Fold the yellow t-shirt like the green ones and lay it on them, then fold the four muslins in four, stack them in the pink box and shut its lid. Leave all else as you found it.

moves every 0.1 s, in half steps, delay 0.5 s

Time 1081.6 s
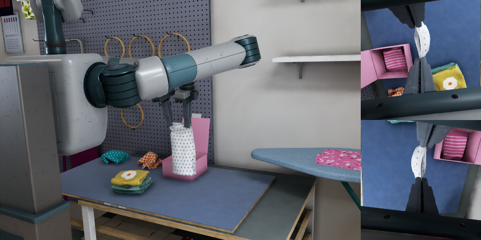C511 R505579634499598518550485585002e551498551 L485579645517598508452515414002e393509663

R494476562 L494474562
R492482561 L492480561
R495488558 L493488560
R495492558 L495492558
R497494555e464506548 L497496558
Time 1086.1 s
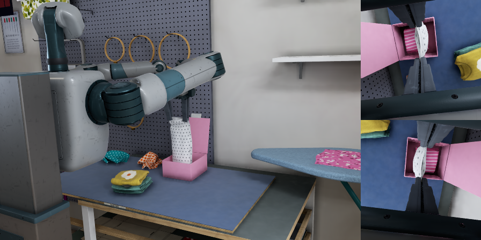C511 R503583678498599517550486586002e526511584 L484583689516598507452514414002e390519664

hold
hold
hold
L498500499
hold
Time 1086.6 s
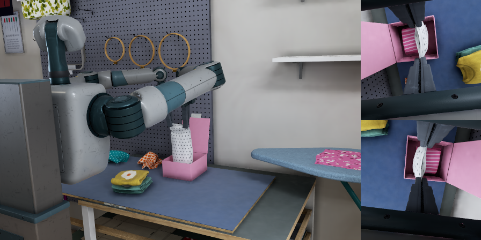C511 R503590678498598517550486586002e526520584 L484590689516598507452514414002e390528664

R497500498 L497500498
R498506499 L498506499
R499514502 L497514500497500500500
R500520503 L500520503
R501524506 L502524504
R504526508 L504526508500502500500
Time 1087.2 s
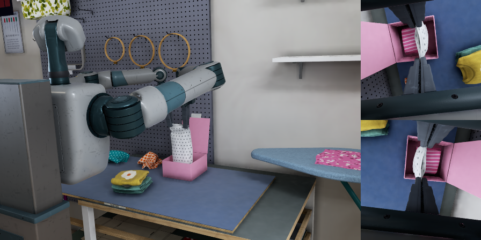C511 R503591678498598517550486586002e526520584 L484591689516598507452514414002e390528664

R506526512501500498500 L504526511503502500500
R508526516504500498500 L508528516504500498500
R510528520 L512528521505500496500
R513530522505500496500 L515528523505500496500
R517530525505500496500 L517528525506500495500
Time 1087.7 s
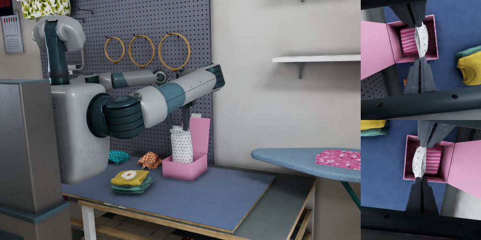C511 R503594679498599517550486586002e526522584 L484594690516599506452513413002e391530664

R517530527508500496500 L515530526508500496500
R517532527508500496500 L515532526508500496500
R517532527509502494500 L517532527508500496500
R519532529509502494500 L517532530509498494500
R517532530509500494500 L517532530509498494500
